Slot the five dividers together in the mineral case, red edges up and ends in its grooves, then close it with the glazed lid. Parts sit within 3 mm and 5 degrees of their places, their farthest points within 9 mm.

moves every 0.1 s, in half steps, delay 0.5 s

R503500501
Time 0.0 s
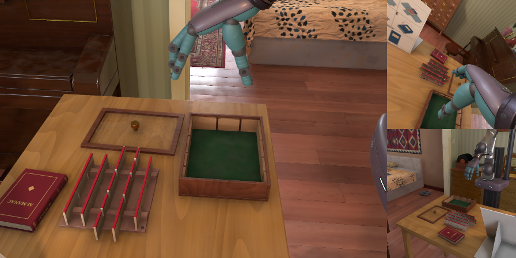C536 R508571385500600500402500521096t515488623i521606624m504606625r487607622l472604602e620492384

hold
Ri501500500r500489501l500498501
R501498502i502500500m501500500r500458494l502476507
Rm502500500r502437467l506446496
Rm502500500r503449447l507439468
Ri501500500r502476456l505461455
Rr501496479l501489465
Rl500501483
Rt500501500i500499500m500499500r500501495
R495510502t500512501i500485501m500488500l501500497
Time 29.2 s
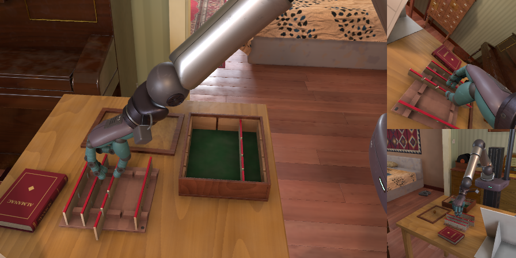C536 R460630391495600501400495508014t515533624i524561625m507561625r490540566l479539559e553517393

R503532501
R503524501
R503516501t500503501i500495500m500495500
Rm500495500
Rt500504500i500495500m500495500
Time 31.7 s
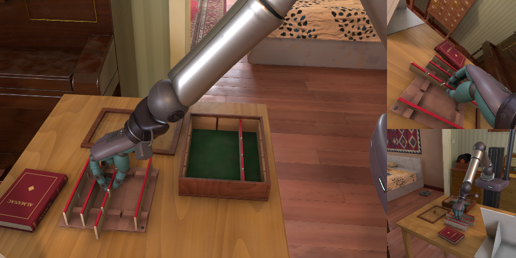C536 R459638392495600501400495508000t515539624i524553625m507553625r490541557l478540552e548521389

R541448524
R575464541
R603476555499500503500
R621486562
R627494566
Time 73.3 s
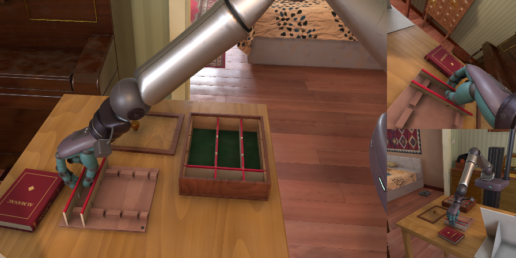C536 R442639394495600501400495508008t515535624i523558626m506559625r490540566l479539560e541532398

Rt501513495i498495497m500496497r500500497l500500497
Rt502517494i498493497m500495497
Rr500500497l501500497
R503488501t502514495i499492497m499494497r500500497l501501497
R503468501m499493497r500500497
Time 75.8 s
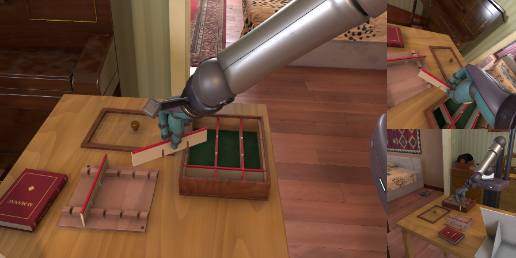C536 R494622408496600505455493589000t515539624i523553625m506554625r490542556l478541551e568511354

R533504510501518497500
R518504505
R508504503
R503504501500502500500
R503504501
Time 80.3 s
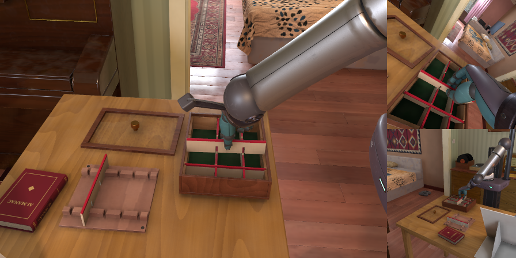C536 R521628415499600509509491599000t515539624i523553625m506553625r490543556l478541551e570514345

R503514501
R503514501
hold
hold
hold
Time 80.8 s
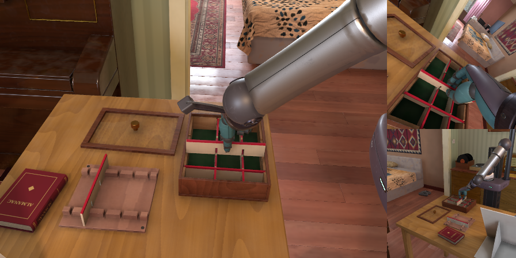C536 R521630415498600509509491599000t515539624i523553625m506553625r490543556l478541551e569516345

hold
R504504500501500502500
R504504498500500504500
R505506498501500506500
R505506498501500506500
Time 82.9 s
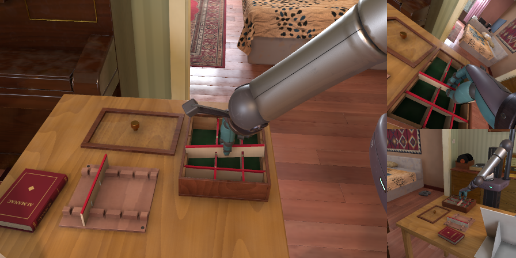C536 R521632414494599510510491599000t515539624i523554625m506554625r490543556l478541551e569517342

R558502498500500491500r500498506l501498506e521490497
R554504498500500491500t500504501i500495500m500496501r500499507l501498507
R540506498t500503501i500495500r500500506
R528506499t500504500i500495500m500496500
R515504500499500498500t500505500i500494500m500494500
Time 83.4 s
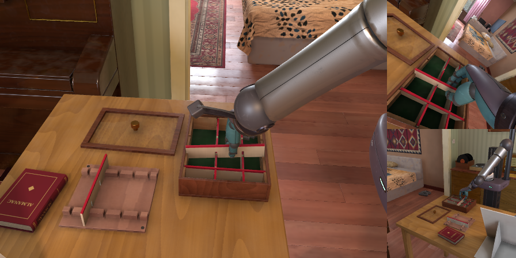C536 R525632414496599509509491599010t515534624i524559626m506559625r490542557l478541551e570516342

R507502501t500505500m500494500
Rt500505500i500499500m500500499
Rt500506497i499496498m500497497r500500499l500500499
Rt501512495i498494497m499495496r500500497l500500497
Rt501515493i498491496m499491496l501500497
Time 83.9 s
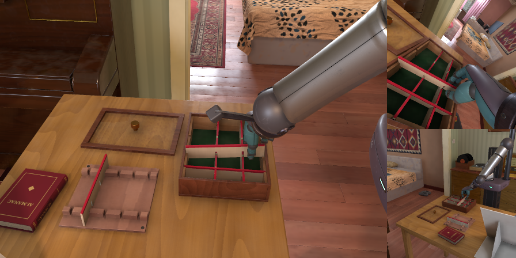C536 R535633413500600510509490599004t515537625i524556626m506556626r490540566l479539560e573515341

Rr500500497
Rr500500497l501501497
R503500501
R504502498498500501500r500500497
R503504497496500502500r500500497l500500498
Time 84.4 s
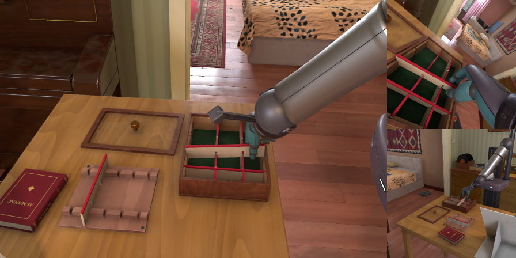C536 R536633413501600510509490599000t515539624i524554626m507555625r490540565l479539559e573515341

R503504497496502500500
R501504497496502500500r500501497l500500498
R501504497496502500500
R501504497
R501504497r499501499l500501499
R502506499
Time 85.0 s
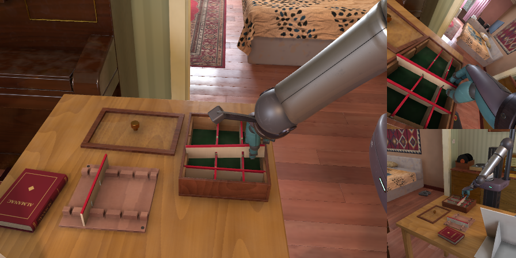C536 R536634413501600508509491599000t515540624i524554625m506554625r491540559l479540554e573515342

R502508499
R501508502r500501499l500501499
hold
R501504502
hold
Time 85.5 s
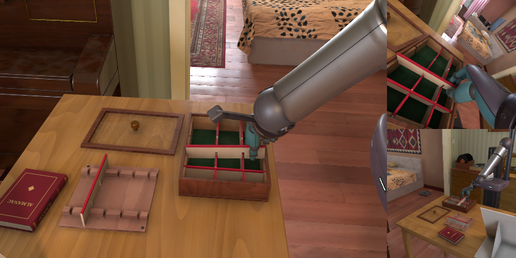C536 R536634412501600507510493599000t515540624i524554625m506554625r490541557l479540552e573514343

hold
R503506501
R503510501501498502500
R503514501503498501500
R503514501
R503514501
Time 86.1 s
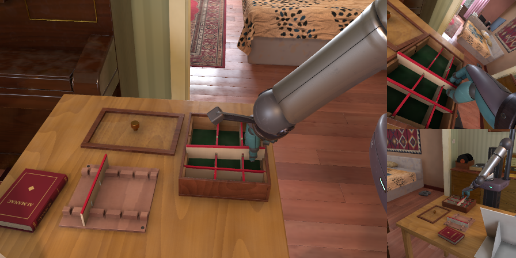C536 R536635413501600506510494599000t515540624i524554625m506554625r490542556l478542551e572515343

R503512501
hold
Rt501511497i498494498m500494498r500501500
Rt500504499i499498499m500498499r500501500
R503498501t500499500i500501500m500501500r500499500
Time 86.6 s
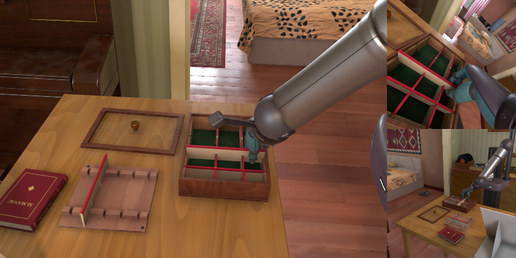C536 R536637413500600508509492599000t515540624i524554625m506554625r490542556l478542551e571517341

R503494501t500497500i500503500m500503500r500499500
R503486501t500495500i500505500m500505500
R501478502t500494500i500506500m500506500r500499504l500499504
R498472501t500496500i500504500m500504500l500499503
R490474502r500499507l501498506
R477480503l500500503
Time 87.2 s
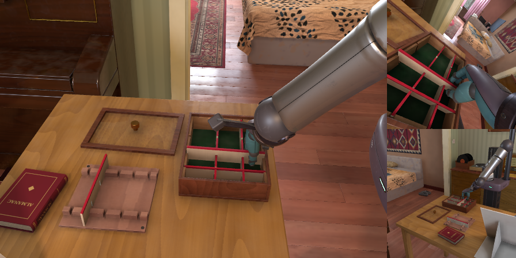C536 R536638413500600508509492599001t515539624i524555625m507555626r490543556l478542551e570518341

R459488507r500499504l500500503
R444496507r500500502l500500502
R440500507r500500502
R444504507t500504500i500495500m500494499r500500502l501499502
R459506505
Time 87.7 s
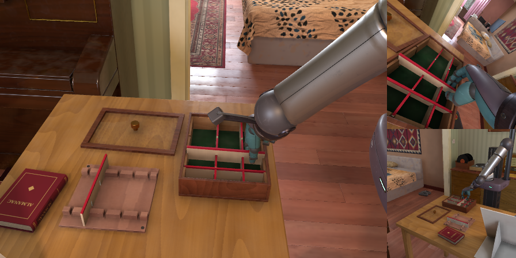C536 R535634412500600508509492599013t515533624i524561625m507561626r490541560l478540555e573515342

R476506504t500504500i500495500m500494500
R490504502t500504500i500494500m500495500
Ri500495500m499500500
Rt500504501i500495500
Rt500504498i499497498m499497498r500500499
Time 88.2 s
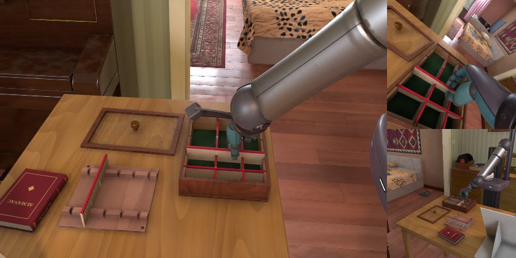C536 R524633414501600508509492599012t515533624i524560625m507560626r490540565l479540558e568516344

R502502499500498500500t501510496i498494497m500493498r500500497l500500498
Rt502515494i497492496m500491497
R503500501t502514494m500493497r500500497l501500497
Rt502514495i498492497m499493497r500500497
R503502501l501501498
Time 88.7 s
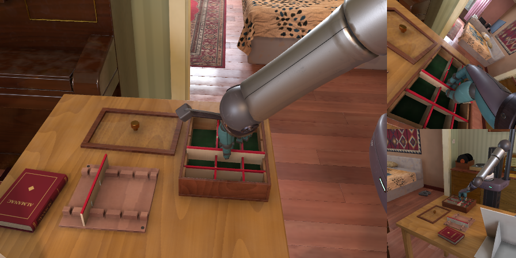C536 R521634414501600508509492599002t515538625i525554626m506555625r490540566l479539559e566518345

R503506501r500500497l500500498
R503512503499500498500
R503516503r500500497l500500498
R503518503
R503516501r499501498l500501498
R504516500
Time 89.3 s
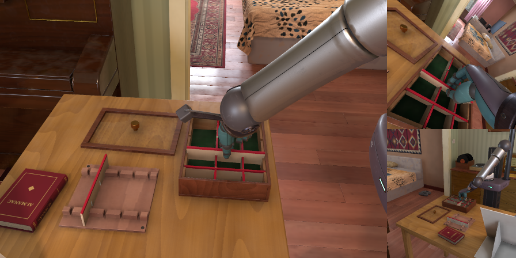C536 R521634414501600508509492599000t515539624i524553626m506553625r491540561l480539556e566518345

R504518500
R504518500m500493497r500501499l500501499
R503518501
R503514501
Rt501514495r500501499l500501499
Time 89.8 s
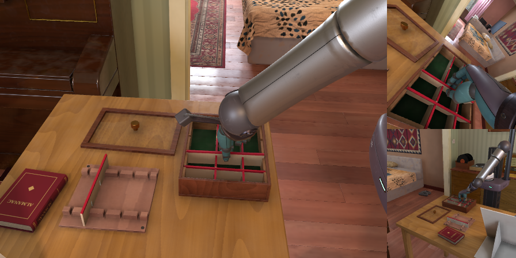C536 R521636414502600508508492599000t515539624i524553626m506553625r491540558l479540553e564520344

hold
hold
R503508501t501508497i499495498m500496498
R503504501t500501500i500499500m500499500
R503502501t500498500i500502500m500502500
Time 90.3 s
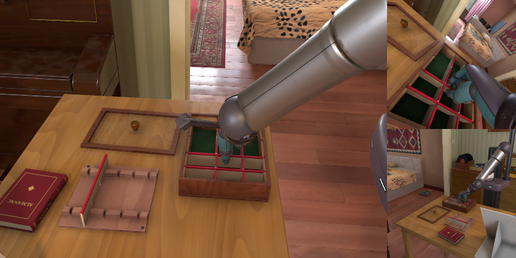C536 R521639414502600508508492599000t515539624i524553626m506553625r490541557l478541552e562521344

R503496501t500496500i500504500m500504500
R503476501t500495500i500507500m500506500r500499502l500499501
R500454500500498500500t500494500i500507500m500506500r500499504l501497503e529464516
R486444498500490500500t500498501i500504500l500499503
R466450491500476500500r500499506l501499505
R435462482498458501500
R412474473498442501500r500500504l500500503
R396484467498432501500r500500502l500500502
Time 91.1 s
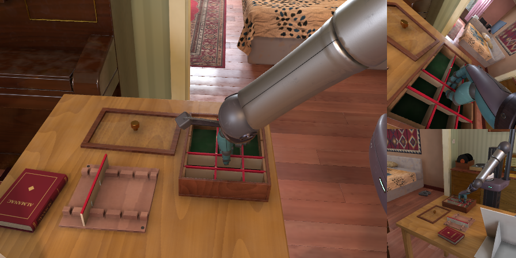C536 R521637414502600507508492599009t515534624i524559626m506558625r490541557l478541551e563521344

R391492465499426503500t500499500r500500502l500500502
R389496466499426503500
R389498466499426503500
R389498466498426501500l500499501
R389500466498426501500
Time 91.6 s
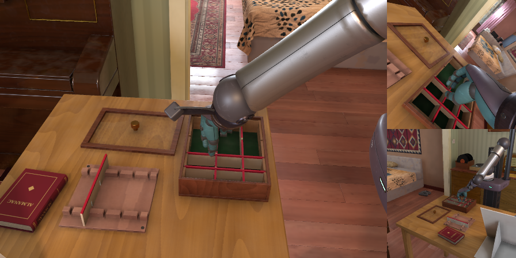C536 R509628411500600507483493598013t515533625i524561626m506561625r490540564l478540557e568514348

R387500467498426501500
R387500467498426501500
R388500469498424501500
R390498470498426501500
R403498473498434501500
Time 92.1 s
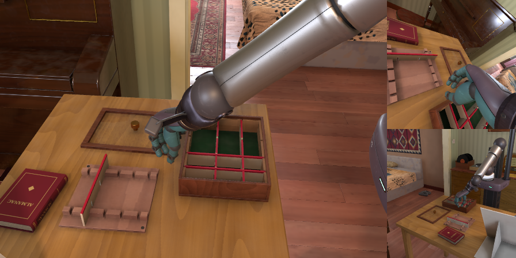C536 R485628403497600505434494575014t515532625i524561626m506561625r490540566l478539559e564514353

R418496477497446503500
R443498486497462503500
R464502492497476503500
R483504496
R493506499
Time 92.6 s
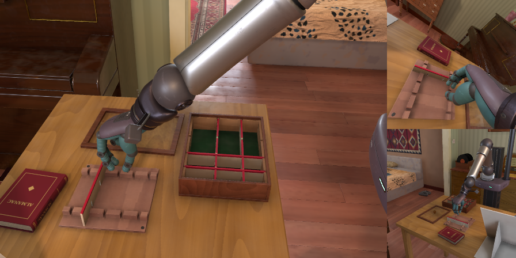C536 R461629395496600502405496530014t515532625i524561626m506561625r490540566l478539560e554515377

hold
hold
R503502501
hold
hold
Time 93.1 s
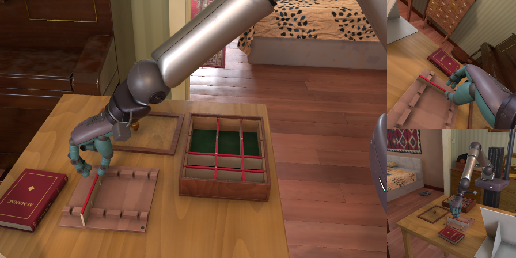C536 R451629392495600500400495508014t515532625i524561626m506561625r490540566l478539560e549521399

hold
R503498501
hold
R502502499
R501508497
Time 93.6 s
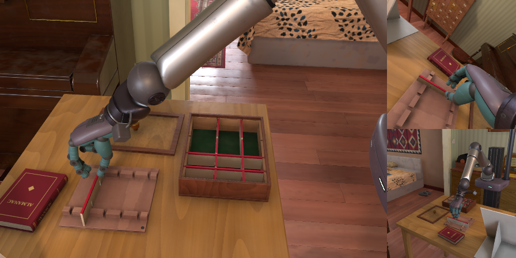C536 R451630392494600500400494508014t515532625i524561626m506561625r490540566l478539560e549522399

R500520496
R501530497
R502534499500502500500
R502534499
R503528501
R503520501
R503510501t500507500i500494500m500496501
hold
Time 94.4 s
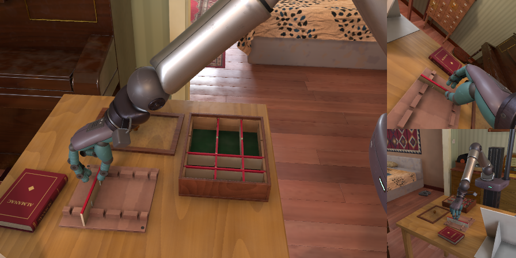C536 R451633392495600500400495508014t515532625i524561626m506561625r490540566l478539560e547523398

Ri500494499m500495500
R502498499t500506499i500494499m500494499
Rt500502500i500494500m500494500
Ri499500500m500497500
Rt501509497i499498498m500498498l501500499
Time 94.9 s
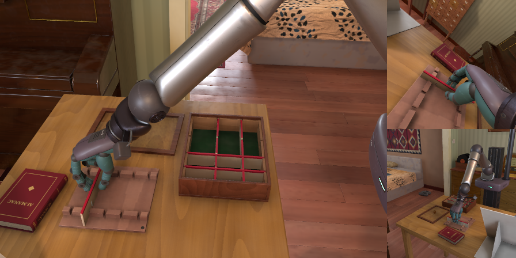C536 R451638392495600500401495509012t515533625i524560626m506561625r490540566l478539560e544526394

Rt502516494i498496497m500497497r500500497l501500497
R501498502t502520492i498493497m499494496
Rt502517494i498492497r500500497
Rt502515494m499492496r500500497l501501497
hold
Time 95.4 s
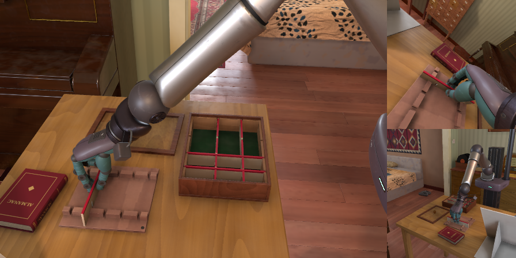C536 R451638391495600500401495509001t515537626i524553626m506554626r490540566l478539560e544526394

Rr500500497
R503488501r500500497l500500498
R503468501
R503446501r499501498l500500498
R503430501e530472539
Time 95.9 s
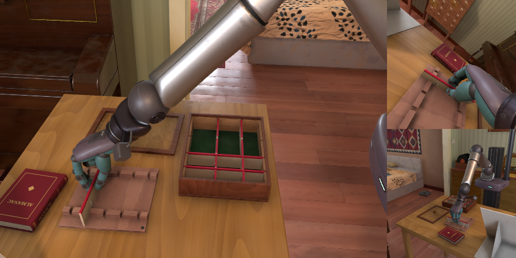C536 R451639391495600500401495509000t515541624i524555625m506555625r490540562l479539556e544526394

R511430506500494500500e537470554
R529440516500484500500r500501499l500501499
R555458530500468500500
R580472543500452500500e573496651
R598482555500440500500t501515495r500501499l500501499e591520683
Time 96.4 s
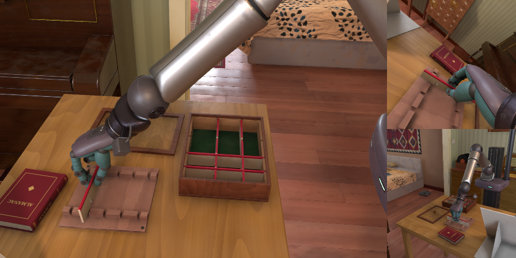C536 R451635392495600500401495509000t515541624i524555625m506555625r490540558l479540553e546524396

R610488561498432501500e608550700
R615492563496428502500e621584705
R618492564496424502500
R618492564496424502500
R619492566497424503500
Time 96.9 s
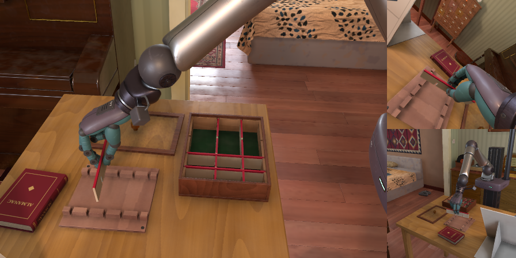C536 R458624395495600500400495493000t515541624i524555625m506555625r490541557l478541551e557519413

R619494566496424502500
R619498566496424502500
R618500564496426500500
R620500563497426499500
R613500559497428499500
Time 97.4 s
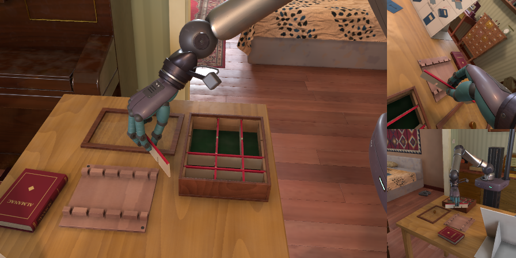C536 R482622408496600497416495445000t515541625i524555625m506555625r490542556l478542551e581534452

R599502551497436499500e542542516
R579504540497450499500e525534511
R555506526498466496500
R535506515499478498500
R518506505
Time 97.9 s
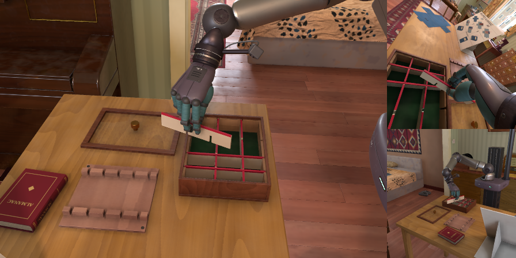C536 R506622422497600494456493410000t515541625i524555625m506555625r490542556l478542551e601553468

R507506501
hold
R502504499501500497500
hold
hold
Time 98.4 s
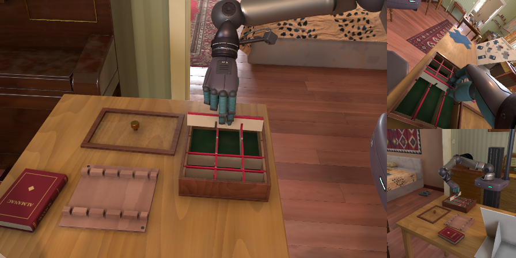C536 R522622431499600492489492401000t515541625i524555625m506555625r490542556l478542551e608559470

R503500497
R503500497
hold
R502500499
hold
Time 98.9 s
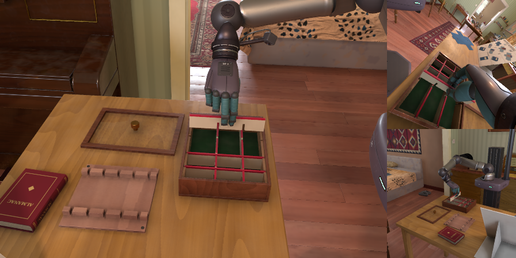C536 R523624431500600492491492401000t515541625i524555625m506555625r490542556l478542551e608560470

hold
hold
hold
R500498496
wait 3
R500506496497502499500
R500514496494502496500
R500518496
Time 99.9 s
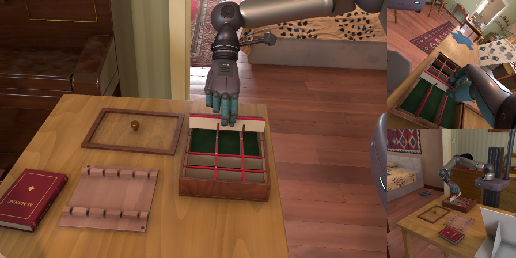C536 R523624431500600492491492401000t515541625i524555625m506555625r490542556l478542551e607560470

R501516497496500495500
R499510498
R499506498
R497504499501500502500
R497504499
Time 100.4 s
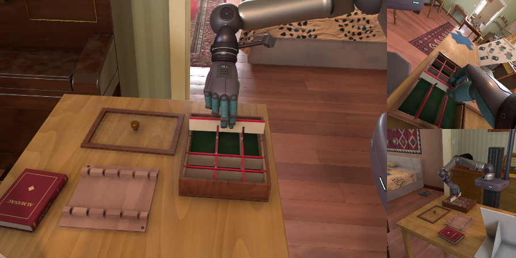C536 R522625430502600490490490401000t515541625i524555625m506555625r490542556l478542551e607561470

R499506498502500504500
R501508497501500506500
R504510498501502508500
R504512498
R504510498
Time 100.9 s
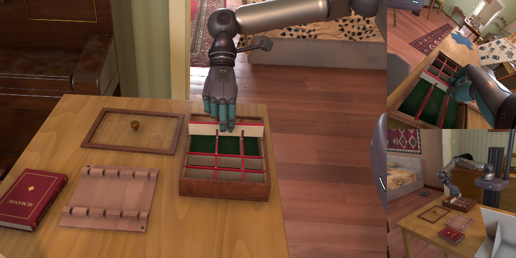C536 R522628430503599489490489401000t515541625i524555625m506555625r490542556l478542551e605563471

R504510498
R502510499
hold
hold
R501500497
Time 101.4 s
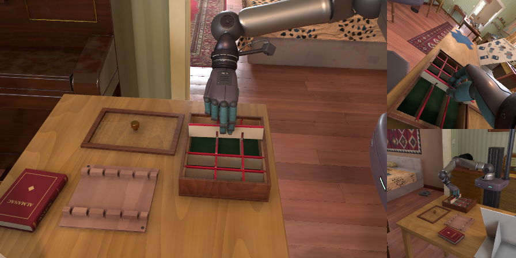C536 R522629430499599490490490401000t515541625i524555625m506555625r490542556l478542551e607563471

R501496497
R502490499
R502486499500498500500
hold
R501490502
hold
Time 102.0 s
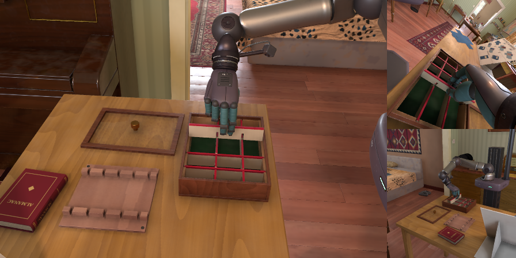C536 R522630430499599490490490401000t515541625i524555625m506555625r490542556l478542551e608564471

hold
R502496499
hold
hold
R501492497503500501500
